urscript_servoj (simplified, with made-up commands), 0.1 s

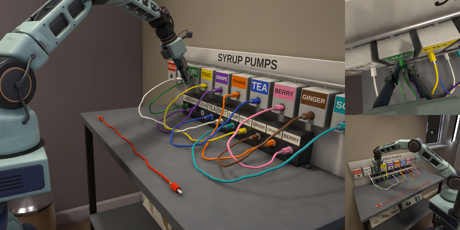R joints -33 47 -3 59 -17 50 40, 707 331 1030, 50 0 -87, 0 -100 1, 22. Torso joints 336. Base. Camera 49 -727 1221, 47 84 -27, 88 -48 2
servoj([-0.5846, 0.8123, -0.0608, 1.0290, -0.2967, 0.8716, 0.6947])
rq_move(214)
set_torso([0.336])
set_base([0.000, 0.000, 0.0000])

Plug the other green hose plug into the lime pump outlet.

servoj([-0.5956, 0.7828, -0.0650, 1.0619, -0.3015, 0.8671, 0.7035])
rq_move(206)
set_base([0.000, 0.000, 0.0001])
